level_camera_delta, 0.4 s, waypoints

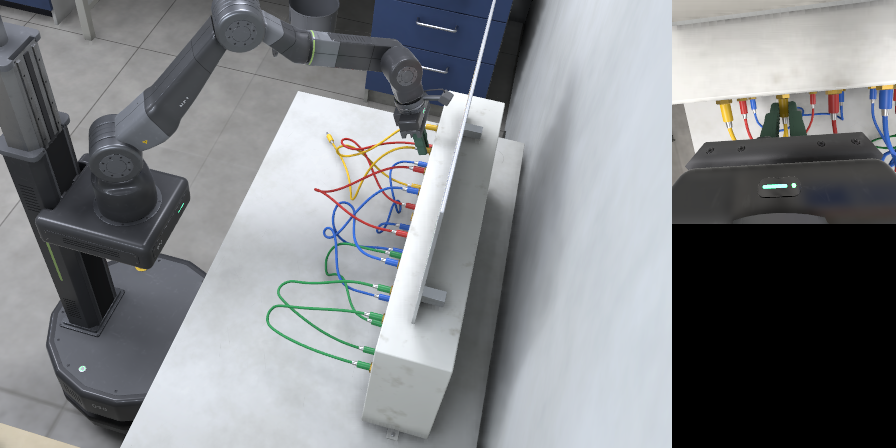R 281 1182 1256, 35 93 -10, -28 0 -96, 12. Base. Camera 2190, 5 76 65, 100 -6 0

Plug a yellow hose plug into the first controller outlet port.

R498500500500500501514 B500500500
